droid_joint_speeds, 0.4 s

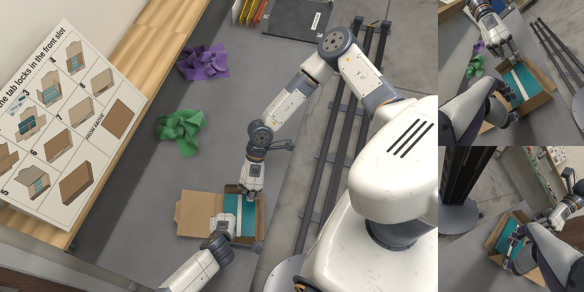R joints 84 41 -124 107 -66 31 93, 392 -93 69, 18 10 -98, -56 83 -2, 32, tips 14 24 124, 24 70 125, 6 70 125, -10 41 65, -21 39 59. L joints 75 44 -121 125 21 -40 57, 361 72 68, -1 2 -100, -55 83 3, 26, tips 15 -26 124, 24 -67 125, 6 -67 125, -10 -40 66, -22 -39 59. Torso joints 809. Base. Camera 136 263 1132, 37 -35 -86, -79 -61 -9

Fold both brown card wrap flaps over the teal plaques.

[-0.37, 0.20, 0.33, 0.03, 0.28, -0.01, -0.65, 0.54, 0.001, -0.014, 0.000, 0.000, 0.014, 0.000, 0.000, 0.014, 0.000, 0.000, -0.002, 0.002, 0.000, 0.000, 0.000, -0.30, 0.10, 0.23, -0.05, -0.47, 0.17, 0.15, 0.65, 0.000, 0.007, 0.000, 0.000, -0.006, 0.000, 0.000, -0.006, 0.000, 0.000, 0.000, 0.000, 0.002, 0.000, 0.000, 0.000, 0.000, 0.000, 0.000]
